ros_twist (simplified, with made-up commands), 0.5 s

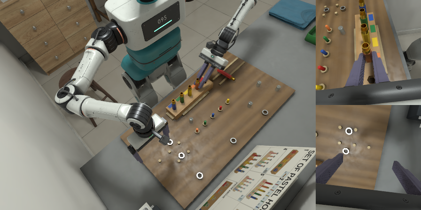R 494 -358 175, 0 0 -100, 6 -100 0, 128. L 350 25 86, 4 -71 -71, -100 -6 0, 19. Base. Camera 809 -448 970, -48 24 -84, 62 77 -14

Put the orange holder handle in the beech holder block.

right_twist: {linear: {x: 0.000, y: 0.000, z: 0.000}, angular: {x: 0.00, y: 0.00, z: 0.00}}
right_gripper: {position: 0.128}
left_twist: {linear: {x: 0.000, y: -0.001, z: -0.003}, angular: {x: 0.00, y: -0.01, z: -0.02}}
left_gripper: {position: 0.029}
cmd_vel: {linear: {x: 0.000, y: 0.000}, angular: {z: 0.000}}
